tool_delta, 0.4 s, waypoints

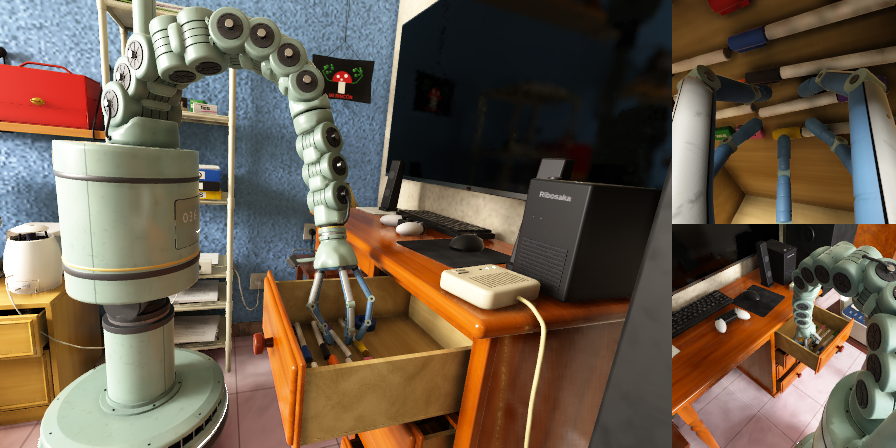R 43 356 597, 18 93 -32, 81 5 58, 48, tips 0 -30 191, 32 -10 193, 18 24 191, -18 25 192, -29 -9 191. Camera 383, 2 20 98, 100 -8 0

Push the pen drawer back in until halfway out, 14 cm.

R469491441500500500501t500499500i497501499m500500501r500500500l500500500
